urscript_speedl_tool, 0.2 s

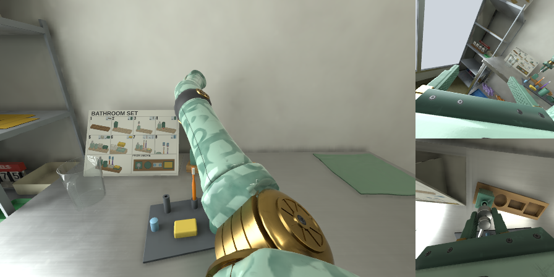R -51 260 697, 0 100 -1, 94 0 34, 31. L -363 252 -388, -54 12 83, 79 -26 55, 110. Base. Head -75 23. Camera 446, 0 38 92, 100 0 0

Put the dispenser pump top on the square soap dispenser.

speedl(in_tool([-0.003, -0.003, 0.107, 0.00, 0.00, 0.00]), a=5) # right
rq_move(206) # right
speedl(in_tool([0.000, 0.000, 0.000, 0.00, 0.00, 0.00]), a=5) # left
rq_move(0) # left
set_base([0.000, 0.000, 0.00])
set_head([0.00, 0.00])
